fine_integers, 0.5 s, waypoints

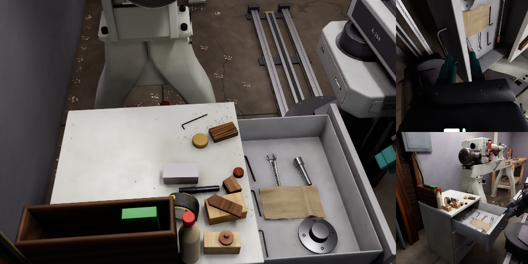R 124 406 642, 59 0 -81, 81 0 59, 30. Base. Camera 621 879 1383, -5 -63 -77, -100 7 0
12430,40586,64208,18650,18619,6051,2981,0,0,0

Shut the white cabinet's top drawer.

12398,40592,53273,18701,18690,5927,2981,-3,6,1
